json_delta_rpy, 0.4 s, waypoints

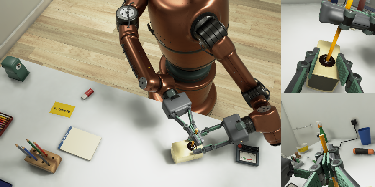R 396 632 165, 0 100 3, 100 0 -1, 0. L 381 620 80, 91 -18 -37, -20 -98 -1, 41. Camera 700 876 993, -20 -51 -84, -91 41 -2

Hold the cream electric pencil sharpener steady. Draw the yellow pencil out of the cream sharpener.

{"right": {"position": {"x": -5.7, "y": 7.5, "z": 22.5}, "rotation": {"roll": -4.1, "pitch": -2.2, "yaw": 0.5}}, "left": {"position": {"x": 0.1, "y": 0.1, "z": -29.7}, "rotation": {"roll": 0.5, "pitch": 5.2, "yaw": -0.1}, "grip": 0.29}}
